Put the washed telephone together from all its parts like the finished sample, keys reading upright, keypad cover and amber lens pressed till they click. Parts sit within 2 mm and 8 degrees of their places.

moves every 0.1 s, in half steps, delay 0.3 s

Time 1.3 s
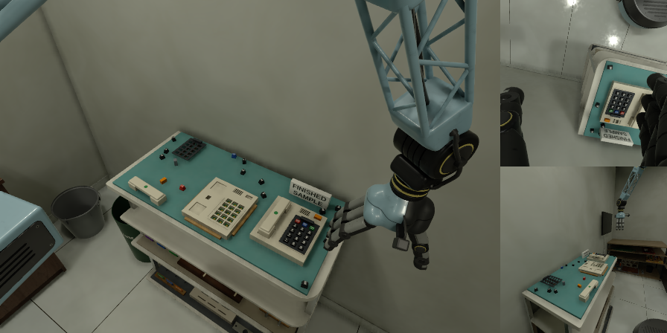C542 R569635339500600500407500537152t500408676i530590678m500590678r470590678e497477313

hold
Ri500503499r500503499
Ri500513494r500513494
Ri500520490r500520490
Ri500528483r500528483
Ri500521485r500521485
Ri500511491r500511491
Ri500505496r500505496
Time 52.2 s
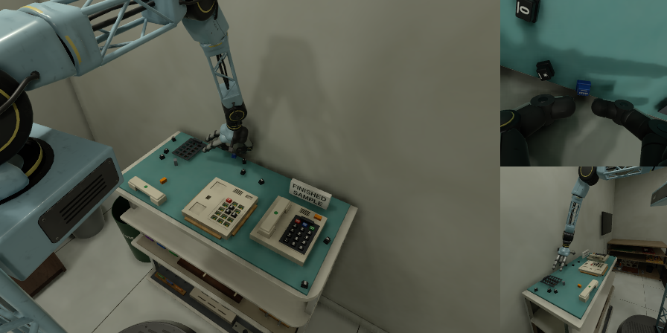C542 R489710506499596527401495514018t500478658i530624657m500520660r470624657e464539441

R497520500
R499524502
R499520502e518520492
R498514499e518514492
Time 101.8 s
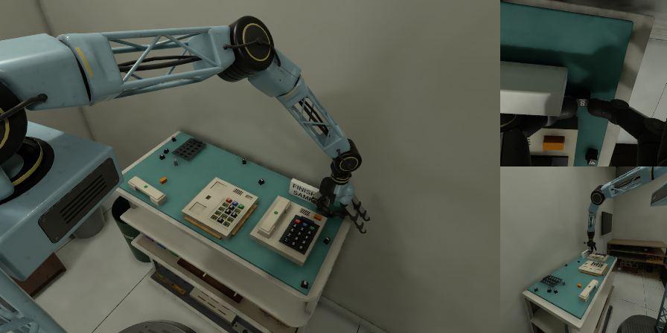C542 R581715424506600497588493453010t500481658i530620661m500514660r470618663e496563418

R496494499500496500500i500499501r500501499e495494506
R483484499500486500500i500497502m500498500r500501499e492474512
R467472498500472500500i500496503r500499500e494446513
R450458500500454500500t500502499i500498501r500499501e494418513
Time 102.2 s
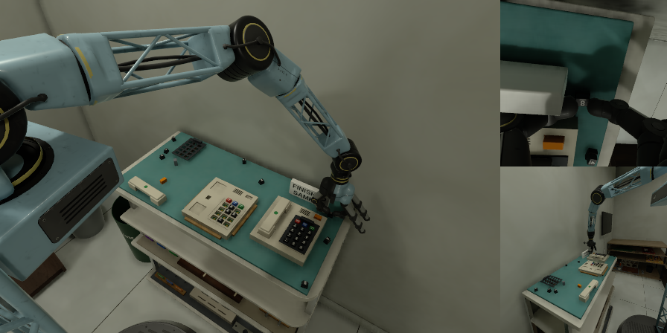C542 R580715424506600497589493454010t500481658i530619662m500514660r470616664e495563418

R434454497500442500500i500499501m500498499
R423454498500434500500
R417460495499428502500
R416462494497424503500r500500499
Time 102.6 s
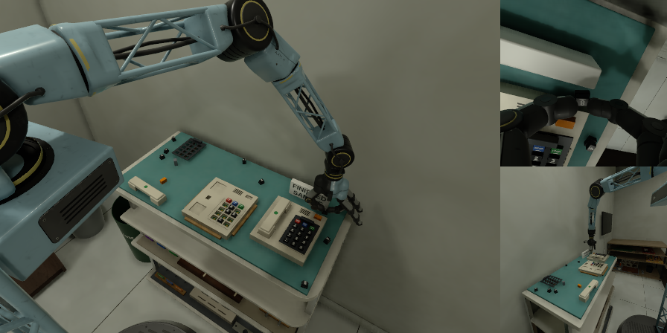C542 R571707424507600499598493483009t500481658i530616664m500514660r470616664e494547421

R413470494497420503500
R407478495499416502500i500500499r500499500
R400484494500410503500
R392490492500402503500
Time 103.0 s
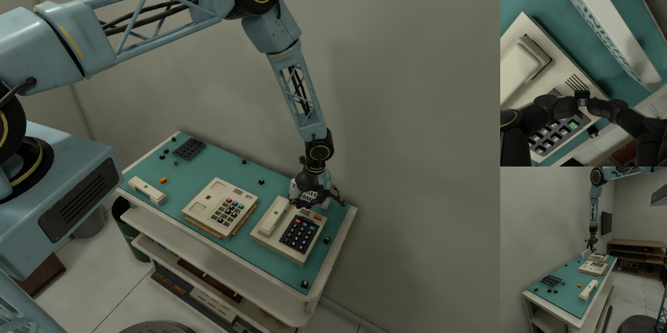C542 R553699423507600502593493537009t500481658i530616665m500514660r470615664e497526416

R383496489499394502500
R379502491499390502500
R379508494499390502500
R380514492499392502500
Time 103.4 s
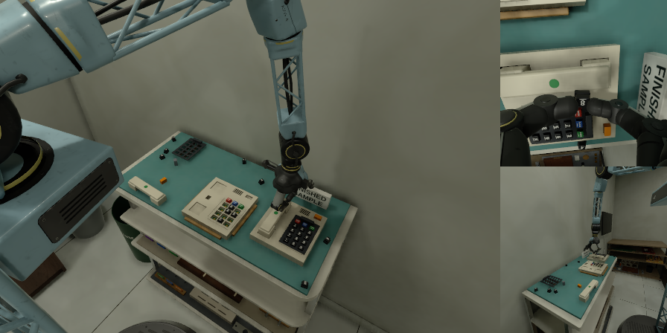C542 R531697421504600505546494588009t500481658i530615664m500514660r470615664e503515405

R380518492499392502500
R380522492499394502500
R390526490500402500500
R409528493502418501500
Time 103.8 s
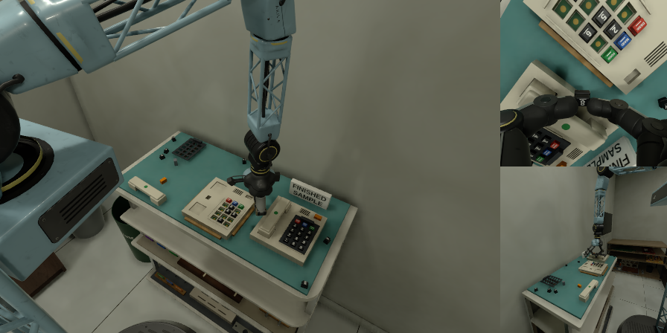C542 R505699420499600505468495595009t500481658i530616664m500514660r470615664e502514406

R431526494500438503500e476526535
R456522496499462502500e485524524
R476516498500480500500e490516515
R490508499500492500500e498510506
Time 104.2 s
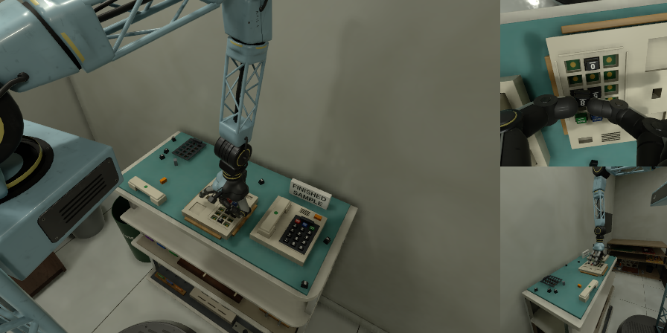C542 R485705419496600504419494558009t500481658i530616664m500514660r470615664e495520415

R498504499e497504503
hold
hold
hold
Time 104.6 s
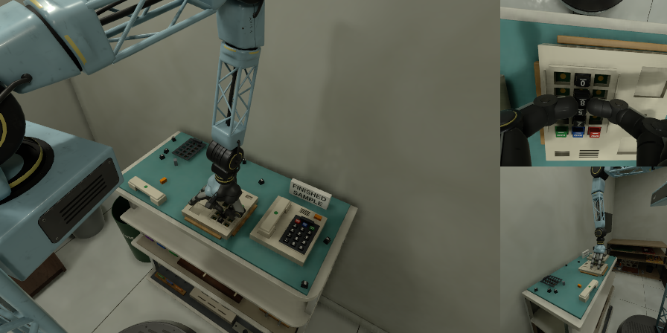C542 R482707419495600503414494550009t500481658i530616664m500514660r470615664e494522417

hold
R500502500500502500500
R500504500502504501500
R500504500
R503504500502502501500
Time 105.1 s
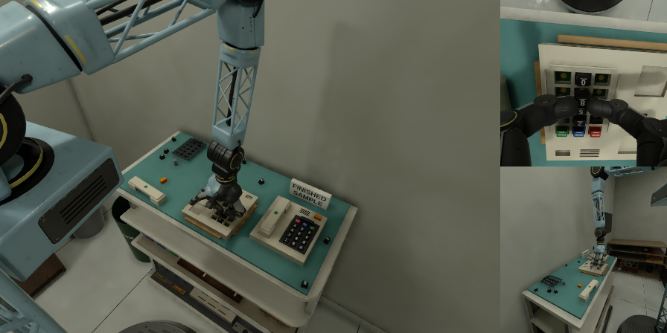C542 R482707418495600503414494551009t500481658i530616664m500514660r470615664e494522417

R502504501
R499504502500502500500
R500506500
R500506500
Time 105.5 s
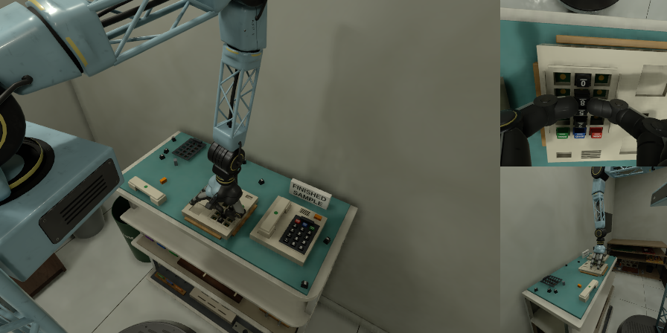C542 R482708419495600504415493552009t500481658i530616664m500514660r470615664e496523416

hold
hold
R500500500
hold
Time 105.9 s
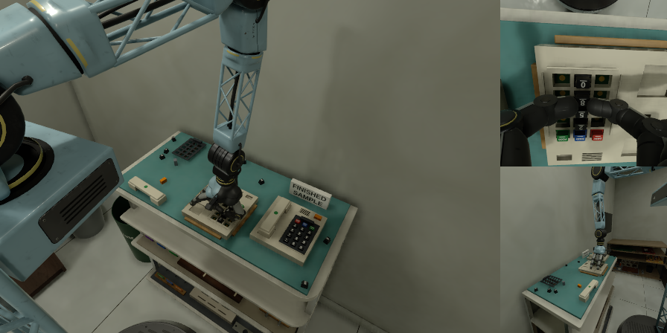C542 R482709419495600504415493553009t500481658i530616664m500514660r470615664e496524416

Rt500501500i500500501
Ri500500501m500499500
R500500500t500499500i500499500m500501500
Ri500499500
Rt500498500m500502500
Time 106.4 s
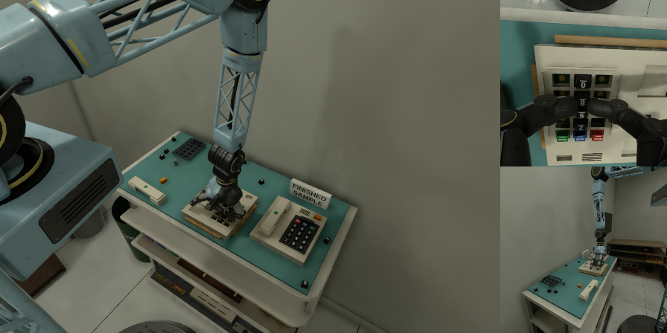C542 R482709419495600504415493553009t500481658i530617664m500514660r470615664e496524416

Rt500499500i500505496m500503500r500505497
Ri500507495r500507495
R500498500t500501500r500507495
R503496503i500505496r500504496
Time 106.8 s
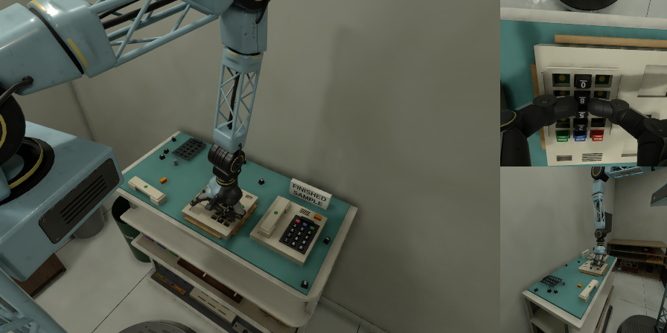C542 R482710419495600504415493553012t500480658i530616663m500516661r470616664e496524416

R508492512500502500500r500503497
R516488524500506497500i500502498
R532486543498512499500
R543488560497516497500
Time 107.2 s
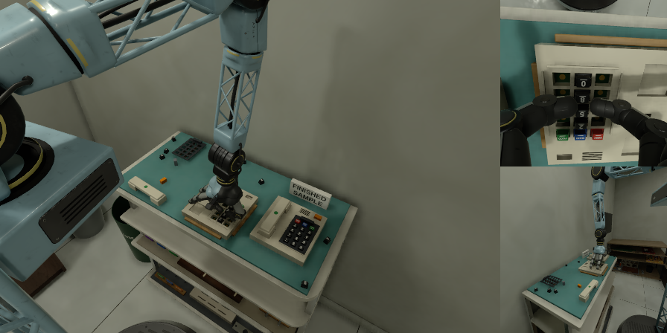C542 R483709420495600504416493553013t500481658i530623658m500517661r470623658e495524416

R557492575497520497500
R562496587497522497500
R567500594495522496500
R567504594495524496500
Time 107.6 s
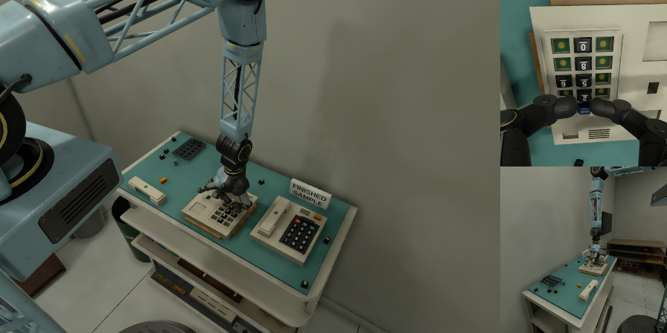C542 R492706431497600503422496562013t500481658i530624657m500517661r470624657e492521419

R567506594495524496500e463534540
R567506588497522497500r500501500e465540538
R559508579497520497500e471542531
R548508567498516496500e475542526
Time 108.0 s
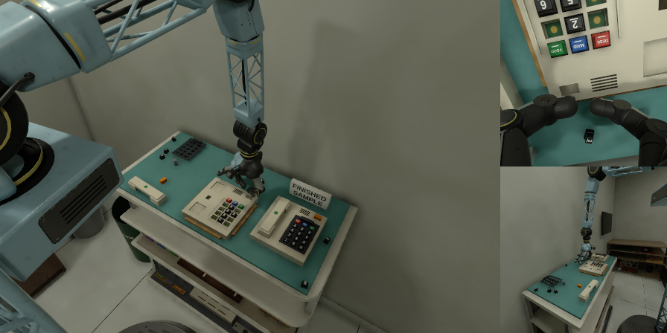C542 R506707451499600500434499575013t500481658i530624657m500517661r470624657e485526426

R533508547498512496500
R521506528500508497500
R511504512
R505502504
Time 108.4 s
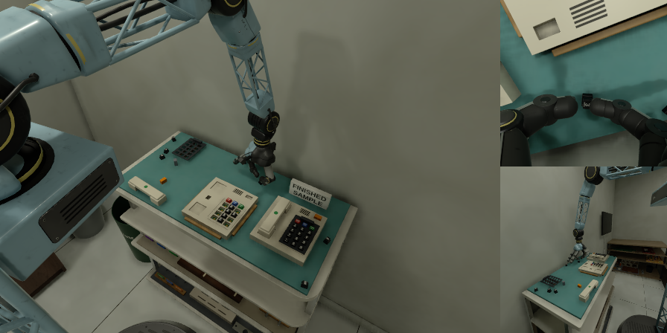C542 R517709465501600498444502583013t500481658i530624657m500517661r470625657e480535432

hold
hold
hold
hold
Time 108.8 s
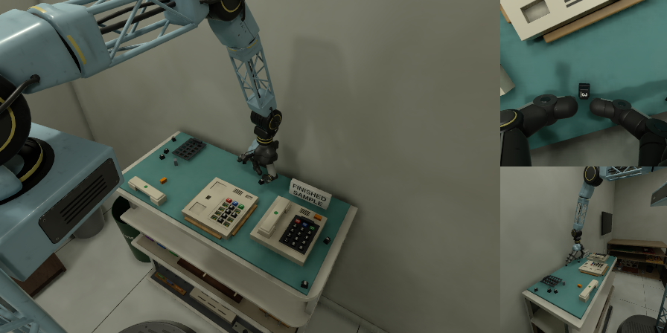C542 R518710467501600498445502584013t500481658i530624657m500517661r470625657e479536432

R500510500
R500518503
R499524502
R502522501
R500516500
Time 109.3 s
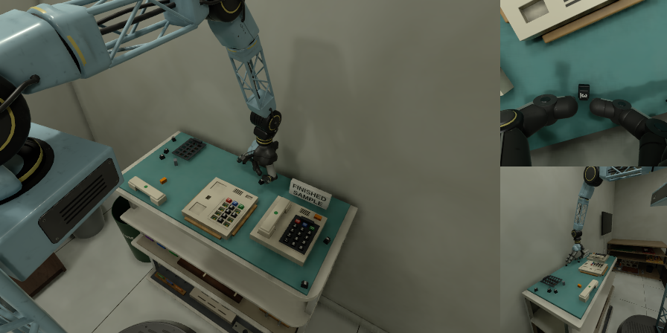C542 R518711467501600498445502583013t500481658i530624657m500517661r470625657e480538432

R500508500
R500504500
hold
hold
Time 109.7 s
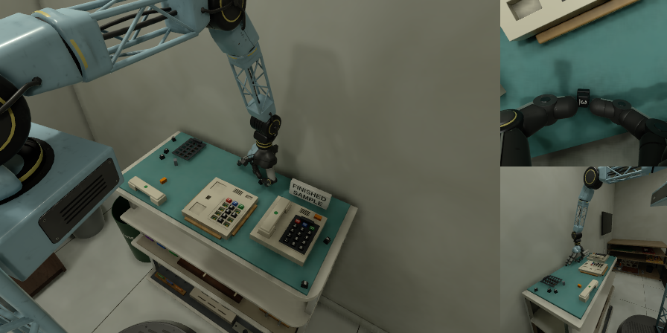C542 R518715467501600498445502583013t500481658i530624657m500517661r470625657e480541432

hold
Rt500503500m500496500
Rt500505500m500494500
hold
Rt500504500m500494500
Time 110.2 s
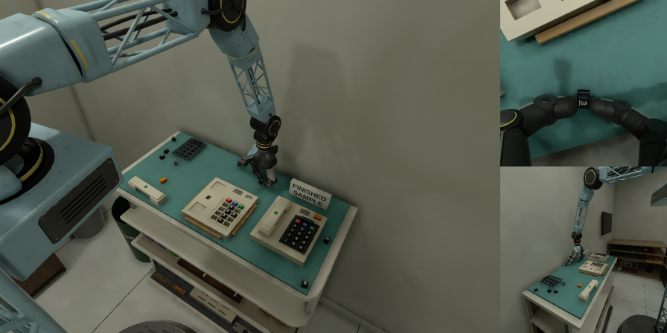C542 R518715467501600498445502583012t500481658i530624657m500517661r470625657e480542432

Rt500500499i500500501m500498498r500499501
Ri500497503m500497498r500496503
Ri500495505r500495504
Ri500494505m500499499r500495504
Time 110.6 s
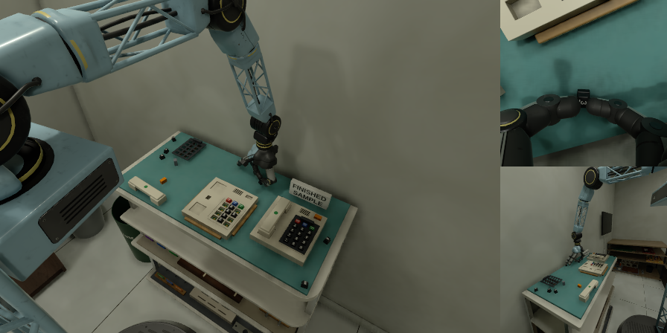C542 R518715467501600498445502583005t500484659i530624657m500513661r470625657e480541432

Rr500495504
hold
Rt500502499i500498502
R498498499
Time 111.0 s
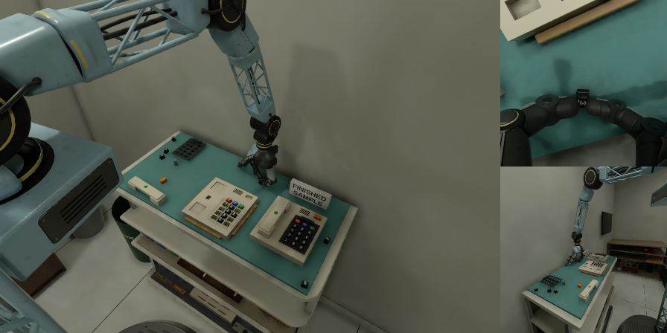C542 R518715467501600498445502583006t500483658i530618662m500512660r470619662e480542432

hold
R494492492500506500500i500502498r500499501
R488484480500516500500
R478474461500530500500
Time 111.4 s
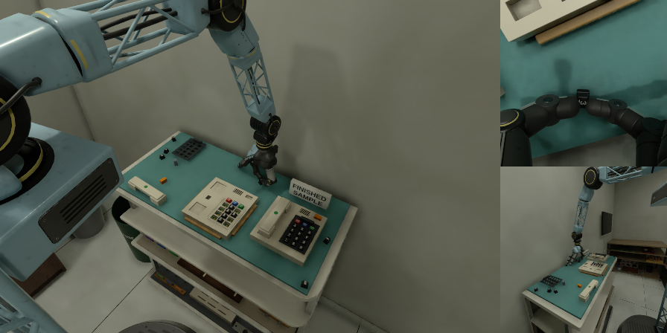C542 R518715467501600498445502583006t500484658i530617664m500513660r470616664e480541432

R468464439500546500500
R455462417499562502500
R448462401499574502500
R443472394499580502500
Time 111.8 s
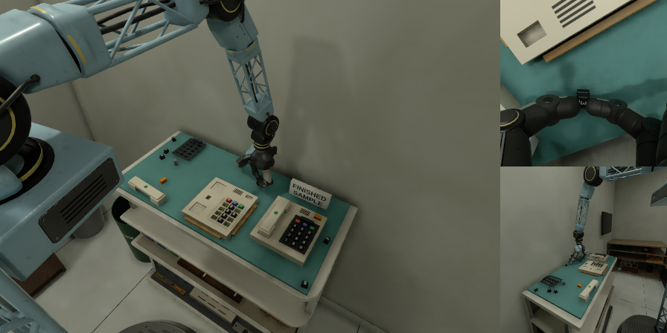C542 R513710459501600498464502593006t500484658i530615665m500513660r470616664e479533432

R443482394499582502500
R448496403499574502500
R458508420499562502500
R470516443499544502500
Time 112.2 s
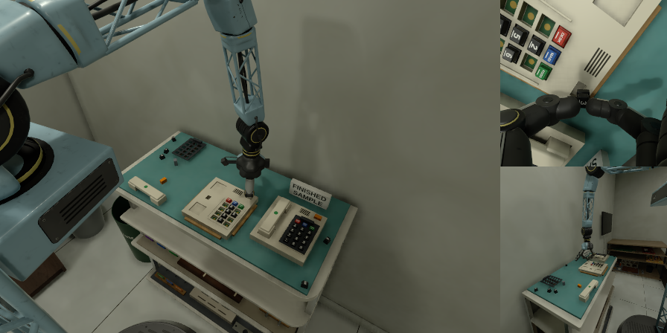C542 R502704438500600498520502598006t500484658i530615665m500513660r470616664e483520427

R483518464499526502500
R490514484499512502500
R495508493
hold
